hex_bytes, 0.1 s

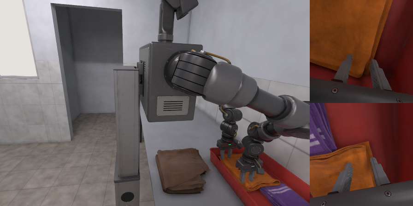R 501 592 610, 11 99 2, -98 11 -15, 38. L 475 591 789, 11 99 2, -98 11 -15, 38. Base. Camera 638, 1 30 95, 100 -4 0

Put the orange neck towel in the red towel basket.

801802819800800800A6D802800813800800800A86800800800
